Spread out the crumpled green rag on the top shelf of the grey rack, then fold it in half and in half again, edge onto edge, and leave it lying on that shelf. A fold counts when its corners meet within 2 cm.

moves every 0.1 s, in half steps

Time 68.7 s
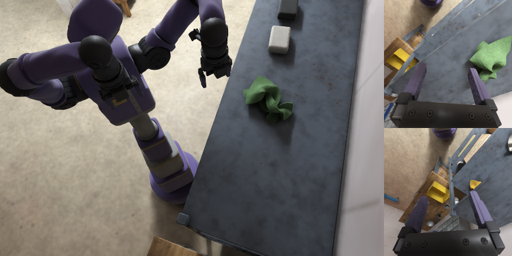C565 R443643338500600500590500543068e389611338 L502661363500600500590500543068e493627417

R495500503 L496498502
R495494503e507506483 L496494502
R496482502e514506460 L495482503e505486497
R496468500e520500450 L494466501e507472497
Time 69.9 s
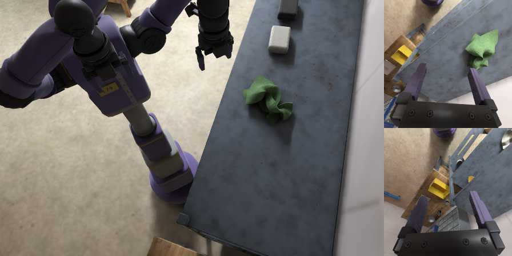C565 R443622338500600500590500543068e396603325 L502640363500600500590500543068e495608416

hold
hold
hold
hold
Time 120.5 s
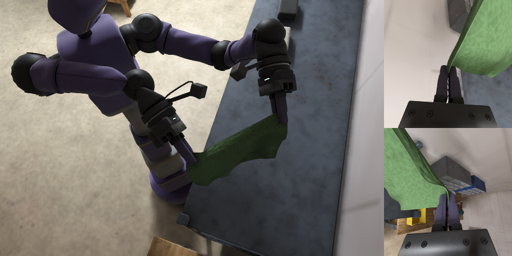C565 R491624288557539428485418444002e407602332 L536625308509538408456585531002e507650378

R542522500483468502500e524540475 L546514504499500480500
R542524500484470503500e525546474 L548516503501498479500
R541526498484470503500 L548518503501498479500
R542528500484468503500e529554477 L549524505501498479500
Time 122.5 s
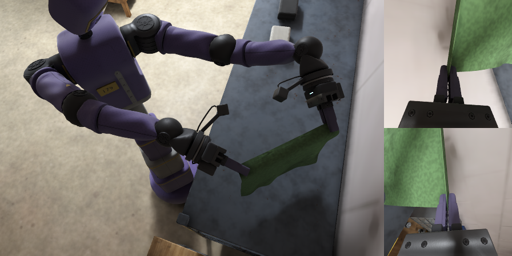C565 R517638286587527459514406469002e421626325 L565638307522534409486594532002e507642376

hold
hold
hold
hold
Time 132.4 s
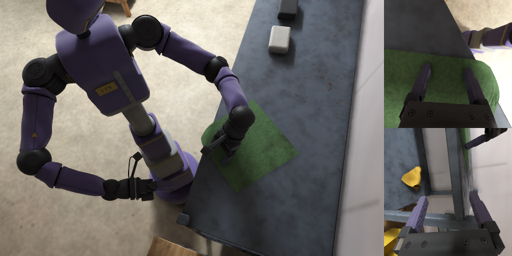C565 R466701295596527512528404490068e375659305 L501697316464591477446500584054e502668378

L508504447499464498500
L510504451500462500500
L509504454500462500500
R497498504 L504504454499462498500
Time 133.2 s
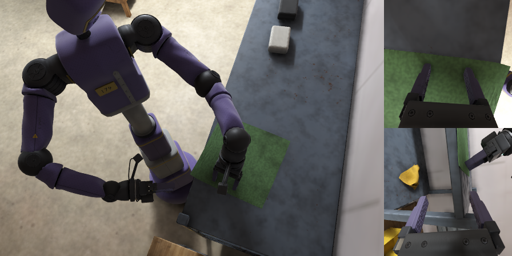C565 R466702293596525510526404491068e375660305 L505697293482591462410500544054e495665363

L500504478498482501500
L498504492497490499500
L498504501499496498500
hold
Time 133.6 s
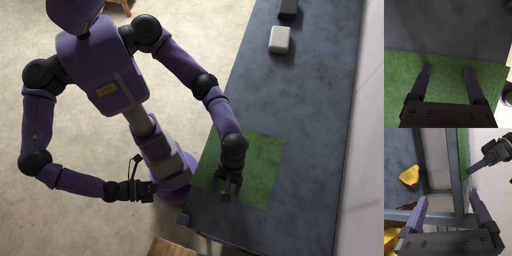C565 R466702293596525511526404491068e375660305 L506697288486591460405500533054e493664360

hold
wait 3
R503498505
hold
hold
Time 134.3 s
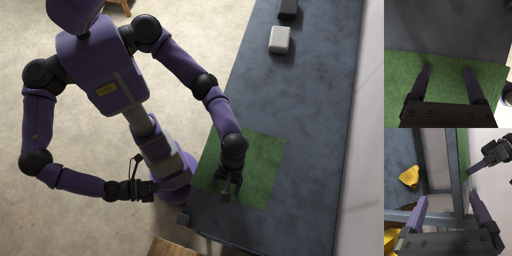C565 R466702293596525511526404491068e376660305 L506697288486591460405500533054e493663360

hold
L497496504
L497484504
L498472510497500495500
L496466520495500489492
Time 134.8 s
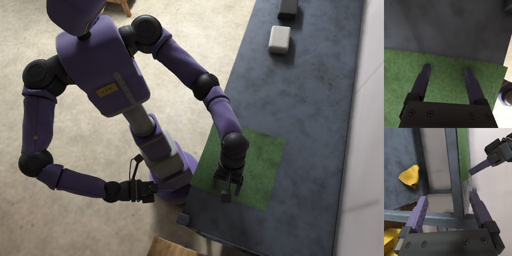C565 R467702293596525511526404491068e375660305 L506694288488591460405502533054e494663361

L494474529490502483500
L493484537486502476489
L495490540486502471500
L498494541486504471493
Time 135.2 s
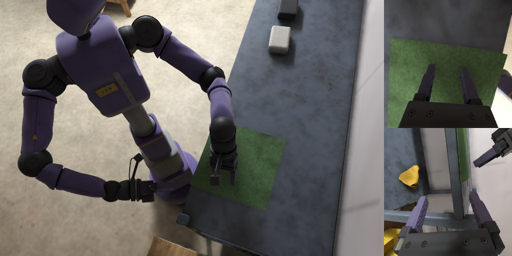C565 R466702293596525511526404491068e375660305 L505689295503587451408522533040e499668371

L497496539485504469500e518512551
L497496539483502470494
L497496539483502470500e507516548
L495494540485504469493e498522543
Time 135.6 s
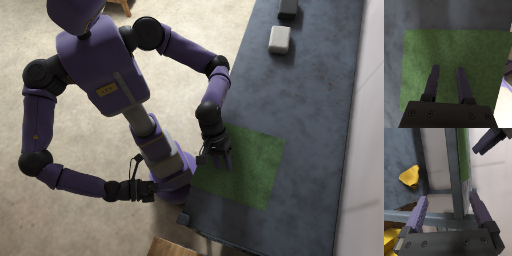C565 R466702293596525511526404491068e375660305 L506689304522578441417546530027e503672385

L494492538486504471500e495524540
L494494538485502469494e493524541
L492496539485502469500e489524543
L490496538485502469500e485524543
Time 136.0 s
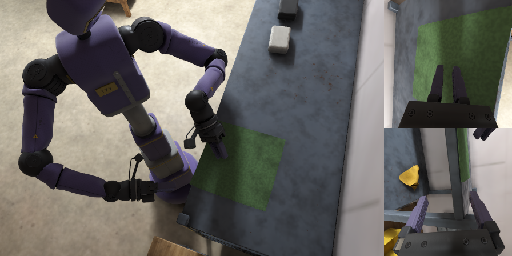C565 R466702293596525511526404491068e375660305 L505688311535565433429565526014e502677396

L484500536487502468500e481528538
L479504535489502468500e474534533
L473508531489500468500e466538532
L468510531487500468500e460538532
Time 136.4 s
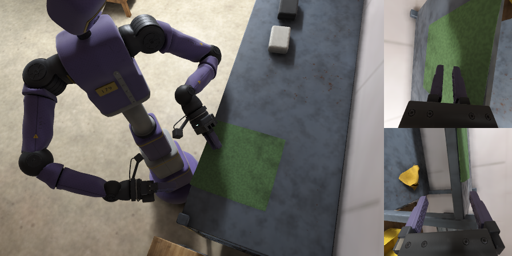C565 R467702293596525511526404491068e376660305 L501688320549546426450584519014e496683405

L468510531487500468500e453538536
L469510533489500468500e449536538
R500498504 L470510534489498468500e446530539
R506498508 L470512534488498470514e443526543
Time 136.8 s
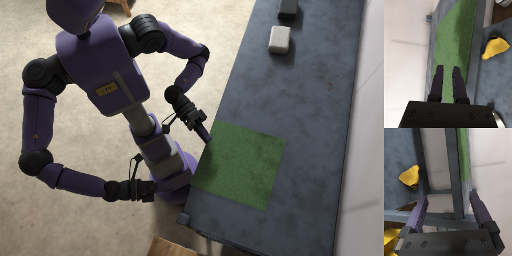C565 R467702293596525511526404491068e376660305 L494691327558526423472595510014e485691416

R511498513 L476520538491500477500e439516549
R514498515 L485528543495500485527e439508554
R517498516 L496532546e442498555
R519498516 L506532550499500498521e448488554
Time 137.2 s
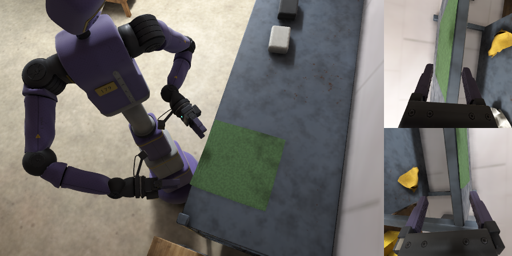C565 R470702296596525511526404491068e378661305 L491696334560515422483598506047e472692429

R519498516 L514526549e456482548
R515500513 L517520545499500498507e449486538
R510500511 L513512536e451494523
R503498507 L507506523e466498512
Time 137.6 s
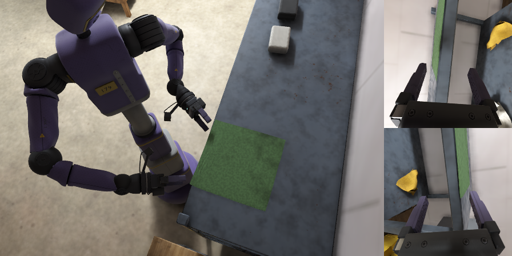C565 R474702298596525511526404491068e381662306 L495702344560514421484599506068e460688438

R500498504 L502502513e484500503
Le496502497
R496498502
hold
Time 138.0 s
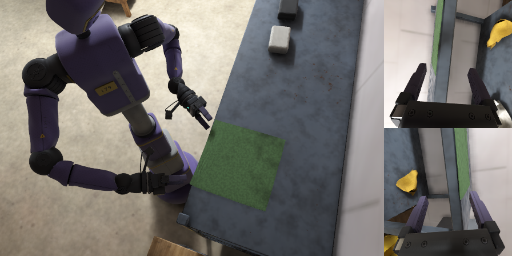C565 R475702299596525511526404491068e381662306 L495702346560514422484599506068e458688439

hold
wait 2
R495498503 L499500503
hold
hold
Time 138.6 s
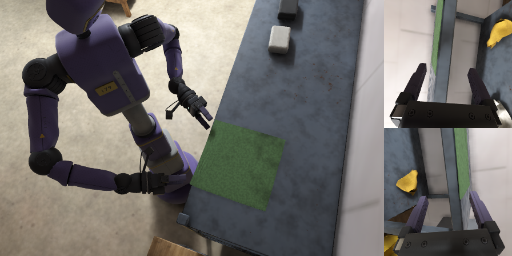C565 R474702299596525511526404491068e381662306 L496702347560514422484599506068e458688439

hold
R504500500 L504500500e501506493
R513502496 L513502498e502508490
R523502493 L520504495e505512487
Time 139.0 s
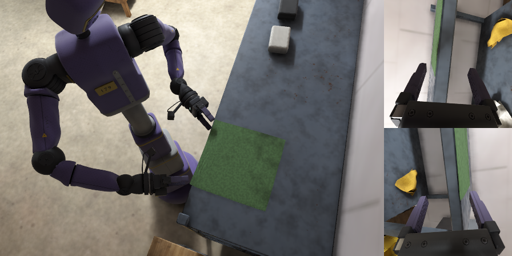C565 R477702298596525511526404491068e383662306 L498703346560514422484599506068e458689438

R530504492 L523506493e507514481
R525508492 L522508494e506512484
R518510496 L516508497e502510486
R507510501 L506510499e494510487
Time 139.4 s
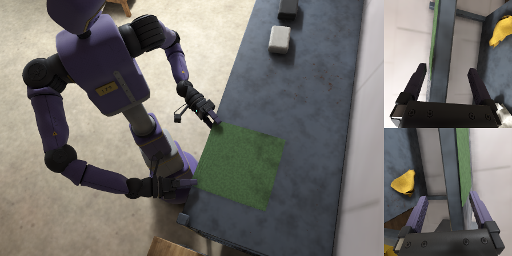C565 R483704296596525511526404491068e391663308 L503705344560514422484599506068e458691435

R497510504 L496512502e486512489
R490506503498500496500 L488508503e480510490
R488502503497500495500 L483504506e476506492
R487500504497500493500 L479504508501500497500
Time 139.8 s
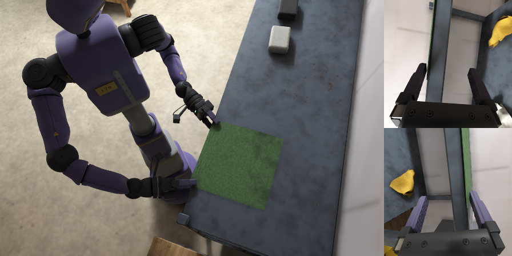C565 R482706296597523511524403492068e391665308 L502706344560514422485599505068e452693434

R487500506496500491500 L477504509500500496500
R487498506497500488500 L477502509498500496500
R487494506496500487500 L480498510498500496500e461502492
R491486504496502487500 L484488508498500496500e473500495
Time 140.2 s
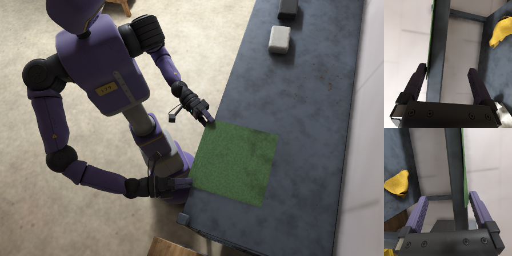C565 R480705297598515510515401495068e388669309 L498706346561511422488599504068e443693433

R493478503497500488476 L489480505498500496476e491498500
R495476503497500493500 L495478504e505498502
R497478504498500496460 L497478504499500498460e513498505
R500480504499500498472 L497480504499500498460e518498505
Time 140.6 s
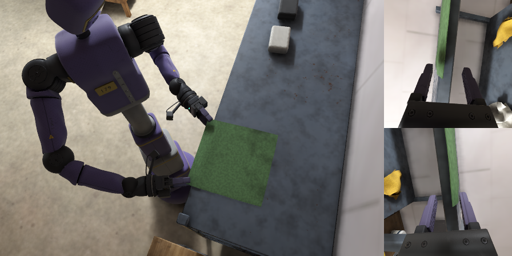C565 R479701297599509509510401497029e386669309 L497701346561509421490599503041e442692434

R499480503500500500476 L498482501500500500464e517500503
R497484504 L498486501
R497488504 L496488502
hold
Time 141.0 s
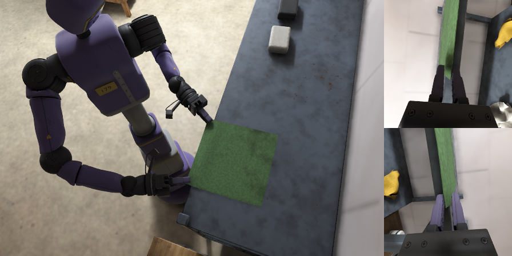C565 R479698297599509509510401497013e385668308 L497698346561509421490599504012e444691435

hold
hold
R496498502500500500488 L497498504500500500488
hold
hold
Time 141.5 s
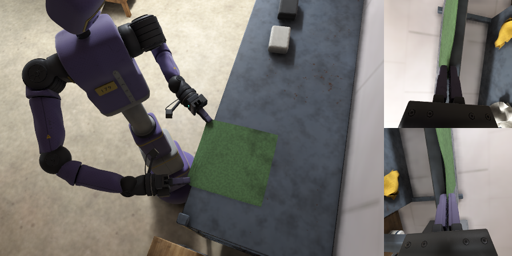C565 R479697297599509509510401497002e385667308 L497697346561509421490599503002e444691435

hold
hold
hold
hold
R499494503 L502498504
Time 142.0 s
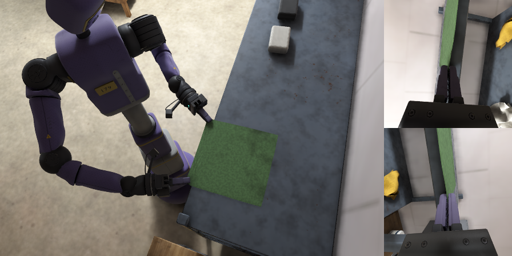C565 R479697297599509509510401497002e385667308 L497697346561509421490599503002e444691435

R502486504500502500500 L508490503500502500500
R507470505501508502500 L522474500501508502500e562494513
R513456505502514504500 L539458499502514504500e603478520
R520452506505518511500 L559446494503516507500e629462516
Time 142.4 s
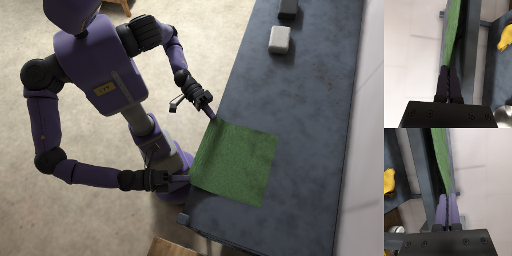C565 R480691297599511503511401495002e383666308 L500692346556511418489599505002e458688439

R528454507509520518500 L565454491508518516500e631442510
R520460508511518523500 L548460493513516523500e612428506
R507466510515512526500e512476492 L528466498516512528500e588422502
R496470511518508529500 L511470504517508530500e568428498
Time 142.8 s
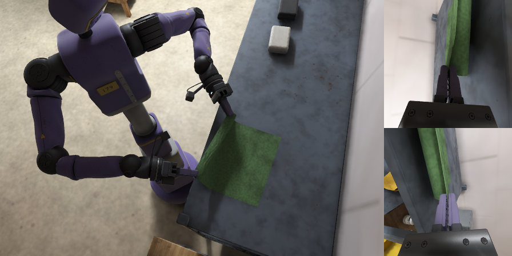C565 R486682298595531493529406482002e384664307 L514683344541529414471594518002e482673441

R491472513517506532500 L501470506518504529500e551442495
R494468516517504532500 L501466511519502531500e538454491
R500462518519502531500 L505462515517502532500e528468489
R505452524518504529500 L511452519519502531500e527482483
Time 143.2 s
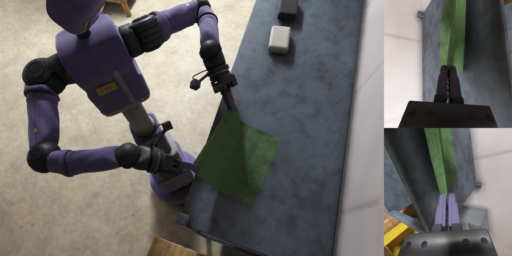C565 R486676301586551495547417470002e388651304 L514676346531547418453583530002e490663440

R507440532517506527500 L516442524518506529500e529490473
R507430537515510522500 L522430523514512524500e534488468
R508422540512516516500 L530422521510516517500
R509418542506520508500 L536416516506520508500
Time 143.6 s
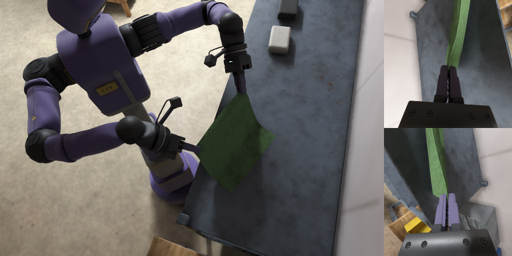C565 R489659309575566494557431455002e396637306 L522659351513562422443569545002e497660434

R507418543500524500500 L540416514500524500500
R507420543495524494500 L540420510493524495500
R506426541490524489500 L537426509489522490500
R505442533489520487500 L529440506490518489500
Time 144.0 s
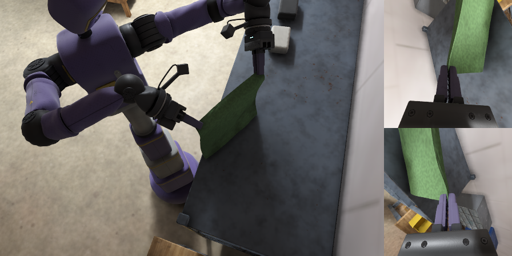C565 R492643317575562479546427449002e402624312 L531644353501558418454573551002e503651427

R502460523491512491500 L518460505491512491500
R499476512496508495500 L507478501495506494500
hold
R494498501 L496498500
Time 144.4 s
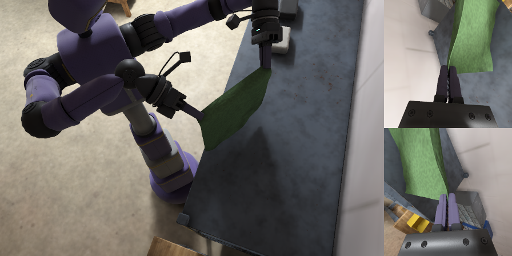C565 R493638320576558471540423450002e404620315 L534638353499554416460577550002e505648425

hold
hold
hold
hold
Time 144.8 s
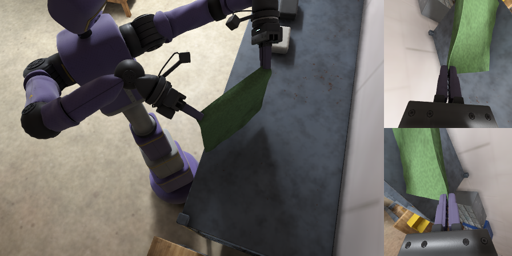C565 R493638320576558471540423450002e404620315 L534638353499554416460577550002e505648425

hold
hold
hold
hold
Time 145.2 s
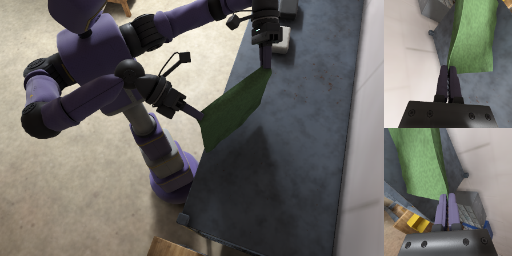C565 R493638320576558471540423450002e404620315 L534638353499554416460577550002e505648425

L494498501500502500500
hold
hold
hold
